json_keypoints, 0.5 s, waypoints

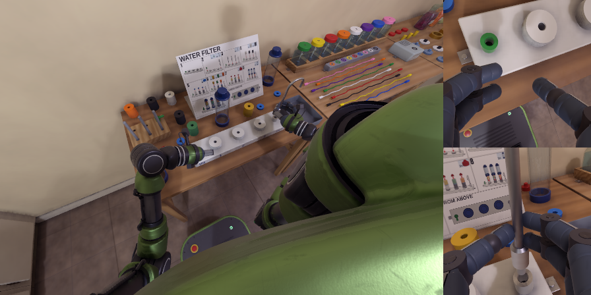R 455 -514 135, 94 -28 -20, -29 -96 -3, 5, tips 0 -10 145, 12 12 147, -12 12 147. L 396 -96 130, 36 -37 -85, -43 -88 20, 30, tips 0 24 145, 12 -23 147, -12 -23 147. Base. Camera 92 -32 695, 45 -23 -87, -45 -89 0
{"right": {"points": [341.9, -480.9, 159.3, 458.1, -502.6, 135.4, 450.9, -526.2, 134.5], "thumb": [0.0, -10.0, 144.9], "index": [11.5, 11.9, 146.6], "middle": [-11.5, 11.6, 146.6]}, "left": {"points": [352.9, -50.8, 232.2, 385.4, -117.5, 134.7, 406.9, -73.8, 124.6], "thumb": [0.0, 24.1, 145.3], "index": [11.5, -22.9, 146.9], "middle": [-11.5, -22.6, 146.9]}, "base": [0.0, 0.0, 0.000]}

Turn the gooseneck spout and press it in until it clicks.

{"right": {"points": [375.3, -443.1, 185.9, 468.5, -507.9, 145.7, 455.9, -523.3, 146.2], "thumb": [0.0, 2.2, 139.8], "index": [11.5, 1.4, 142.2], "middle": [-11.5, 1.4, 142.2]}, "left": {"points": [353.4, -50.2, 232.1, 385.4, -117.2, 134.7, 407.1, -73.7, 124.5], "thumb": [0.0, 25.0, 145.2], "index": [11.5, -22.5, 146.8], "middle": [-11.5, -22.7, 146.9]}, "base": [0.0, -0.6, 0.000]}
